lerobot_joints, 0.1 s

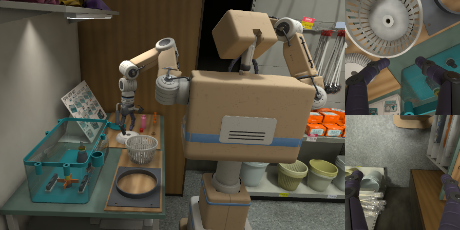R joints 155 -12 -145 64 -68 84 59, 392 -119 473, 0 0 -100, 0 100 0, 126, tips 0 -74 146, 0 74 147. L joints 116 -4 110 129 61 9 121, 247 460 171, -1 0 -100, -90 44 0, 42, tips 0 29 146, 0 -29 147. Torso joints 522. Base. Camera -883 317 711, 93 -6 -37, -4 -100 7
{"right_j1.pos": 154.9, "right_j2.pos": -12.3, "right_j3.pos": -144.6, "right_j4.pos": 64.3, "right_j5.pos": -68.0, "right_j6.pos": 83.9, "right_j7.pos": 59.0, "right_grip.pos": 100, "right_thumb_x.pos": 0.0, "right_thumb_y.pos": -74.4, "right_thumb_z.pos": 146.1, "right_index_x.pos": 0.0, "right_index_y.pos": 73.6, "right_index_z.pos": 146.7, "left_j1.pos": 115.7, "left_j2.pos": -4.2, "left_j3.pos": 110.1, "left_j4.pos": 128.9, "left_j5.pos": 60.7, "left_j6.pos": 8.6, "left_j7.pos": 121.4, "left_grip.pos": 33, "left_thumb_x.pos": 0.0, "left_thumb_y.pos": 29.5, "left_thumb_z.pos": 146.1, "left_index_x.pos": 0.0, "left_index_y.pos": -29.2, "left_index_z.pos": 146.6, "t1.pos": 521.6, "forward.pos": 0.0, "left.pos": 0.0, "turn_left.pos": 0.0}

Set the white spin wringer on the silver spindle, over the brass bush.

{"right_j1.pos": 155.7, "right_j2.pos": -11.7, "right_j3.pos": -143.3, "right_j4.pos": 65.4, "right_j5.pos": -69.0, "right_j6.pos": 83.2, "right_j7.pos": 59.0, "right_grip.pos": 100, "right_thumb_x.pos": 0.0, "right_thumb_y.pos": -74.4, "right_thumb_z.pos": 146.1, "right_index_x.pos": 0.0, "right_index_y.pos": 73.6, "right_index_z.pos": 146.8, "left_j1.pos": 116.0, "left_j2.pos": -3.9, "left_j3.pos": 109.7, "left_j4.pos": 130.0, "left_j5.pos": 60.8, "left_j6.pos": 8.3, "left_j7.pos": 120.2, "left_grip.pos": 33, "left_thumb_x.pos": 0.0, "left_thumb_y.pos": 29.7, "left_thumb_z.pos": 145.9, "left_index_x.pos": 0.0, "left_index_y.pos": -29.0, "left_index_z.pos": 146.6, "t1.pos": 521.6, "forward.pos": 17.3, "left.pos": 0.0, "turn_left.pos": 0.0}
